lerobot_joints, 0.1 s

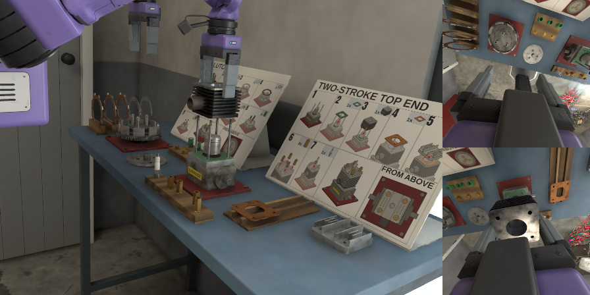R joints 126 31 59 95 -32 -94 84, 514 -123 240, 0 0 -100, -6 -100 0, 85. L joints 155 28 30 100 -12 -87 58, 489 203 303, 0 0 -100, 0 -100 0, 94. Torso joints 782. Base. Camera -61 -867 371, 61 75 -28, 79 -61 8
{"right_j1.pos": 126.1, "right_j2.pos": 30.6, "right_j3.pos": 59.3, "right_j4.pos": 94.7, "right_j5.pos": -31.8, "right_j6.pos": -93.7, "right_j7.pos": 84.2, "right_grip.pos": 90, "left_j1.pos": 155.2, "left_j2.pos": 27.7, "left_j3.pos": 30.4, "left_j4.pos": 100.2, "left_j5.pos": -11.6, "left_j6.pos": -87.0, "left_j7.pos": 58.4, "left_grip.pos": 100, "t1.pos": 782.4, "forward.pos": 0.0, "left.pos": 0.0, "turn_left.pos": 0.0}

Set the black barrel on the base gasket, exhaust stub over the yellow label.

{"right_j1.pos": 125.9, "right_j2.pos": 30.7, "right_j3.pos": 59.0, "right_j4.pos": 95.3, "right_j5.pos": -32.4, "right_j6.pos": -93.1, "right_j7.pos": 84.2, "right_grip.pos": 78, "left_j1.pos": 155.4, "left_j2.pos": 27.8, "left_j3.pos": 30.3, "left_j4.pos": 100.4, "left_j5.pos": -11.6, "left_j6.pos": -86.9, "left_j7.pos": 58.4, "left_grip.pos": 100, "t1.pos": 782.7, "forward.pos": -0.1, "left.pos": 0.0, "turn_left.pos": 0.0}
